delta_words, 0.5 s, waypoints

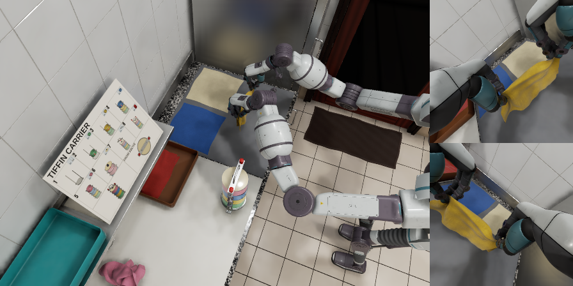R 190 1368 1158, -3 100 0, -98 -3 21, 0, tips 21 44 152, 31 58 153, 6 56 153. L 117 1369 986, -4 100 2, 82 4 -57, 0, tips 23 -44 152, 29 -65 153, 6 -60 154. Base. Camera 1519, 0 86 51, 100 0 0

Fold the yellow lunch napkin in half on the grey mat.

R right 9 down 40 near 6 tipright 1t503519494i498488494m501496498 L right 10 down 41 near 6 tipright 1t501483494i500512495m501507496 B500500500
